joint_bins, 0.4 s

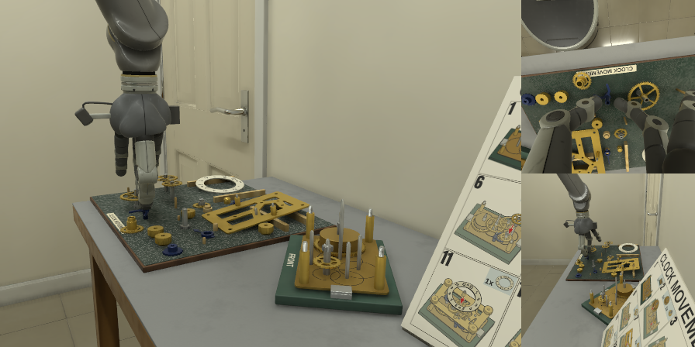R joints -58 42 -21 115 26 33 -81, 430 321 60, 0 4 -100, 11 99 4, 20, tips 0 -23 176, 30 124 158, 0 21 178, -30 124 157. Torso joints 877. Base. Camera 267 -438 267, 45 86 -22, 89 -46 1

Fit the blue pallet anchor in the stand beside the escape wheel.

130 131 130 127 130 126 128 34 128 128 128 128 128 128 128 128 128 128 128 128 128 128 128 128
